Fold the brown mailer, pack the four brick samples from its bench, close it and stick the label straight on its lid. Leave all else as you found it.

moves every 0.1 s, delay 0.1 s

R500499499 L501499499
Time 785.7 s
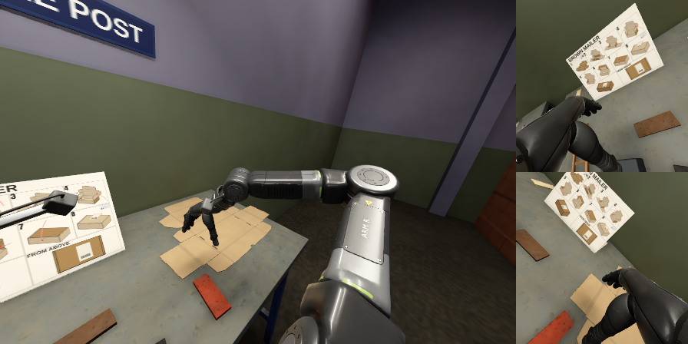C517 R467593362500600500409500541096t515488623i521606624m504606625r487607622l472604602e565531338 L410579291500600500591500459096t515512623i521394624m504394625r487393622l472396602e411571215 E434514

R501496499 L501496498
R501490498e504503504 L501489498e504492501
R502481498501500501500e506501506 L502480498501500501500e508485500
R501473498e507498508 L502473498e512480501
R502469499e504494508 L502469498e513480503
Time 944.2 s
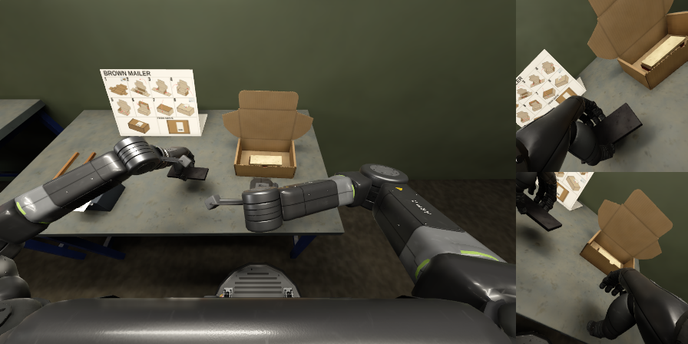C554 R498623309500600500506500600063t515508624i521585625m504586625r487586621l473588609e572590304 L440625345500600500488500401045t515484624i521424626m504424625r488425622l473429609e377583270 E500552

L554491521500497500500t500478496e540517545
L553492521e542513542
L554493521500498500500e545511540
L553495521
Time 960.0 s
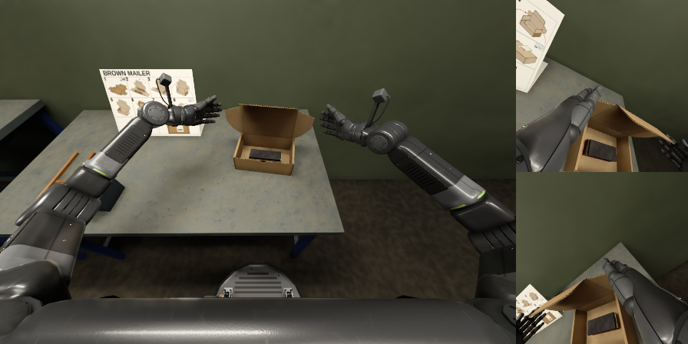C554 R547596371409530529538531587030t556603575i527644597m505653601r482645598l460623585e620586268 L468596383595530501510468406029t556396574i527357597m505346602r483355597l460377585e393588288 E500552

hold
hold
R497505520497496500500 L508505519498503501500
R494510541495493500500 L517510538496507501500
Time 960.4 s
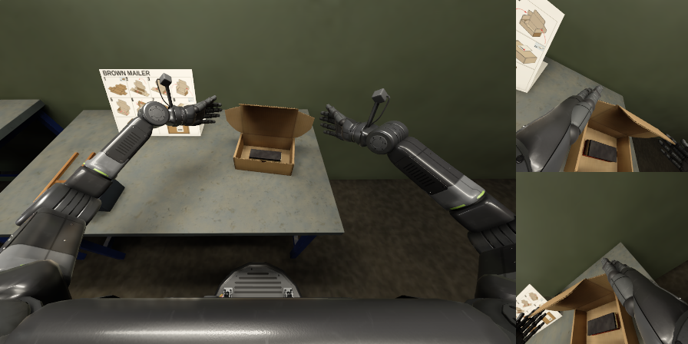C554 R547596371409530529538531587030t556603575i527644597m505653601r482645598l460623585e619586269 L468597383595530500510468406029t556396574i527357597m505346602r483355597l460377585e395588289 E500552

R487513553496492500500 L528513547496508501500
R484512547498493500500 L529512540498506501500
R483508523 L523508516500503501500
R485502499 L514502494
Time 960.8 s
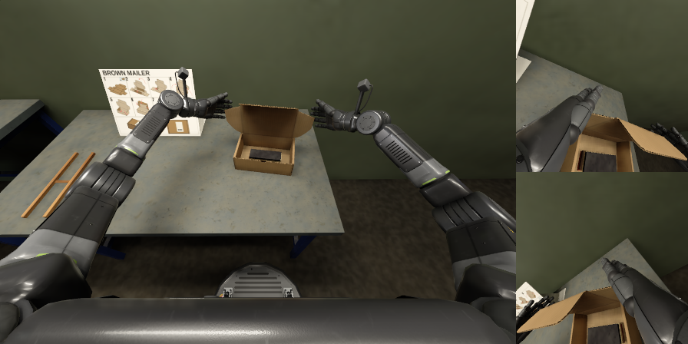C554 R542602388406530518528536589030t556603575i527644597m505653601r482645598l460623585e606588284 L477602398595531490502464407029t556396574i527357597m505346602r483355597l460377585e415584302 E500552

R487500484 L507500481
R487499483500501499500 L506499481500499501500e487504491
R485500487495505498500 L509499484495495503500e485496494
R483498491490509496500l500501499 L513498486491491506500
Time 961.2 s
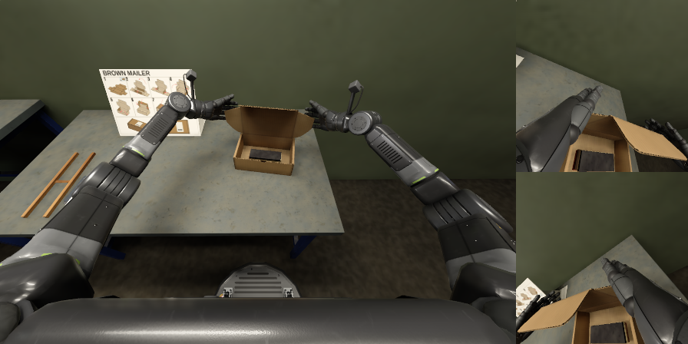C554 R537602385407531518529536589030t556603575i527644597m505653601r482645598l460623585e608589283 L481603393594532491503464407029t556396574i527357597m505346602r483355597l460377584e410586300 E500552

R483496494488512496500e496491510 L515497489490489506500
R484495496490511498500l500499501 L515495492491489505500
R484494498491510499500r501497503l501498502 L515494494492490504500
R486495499492509499500l502498502 L512495495493490504500l502502503
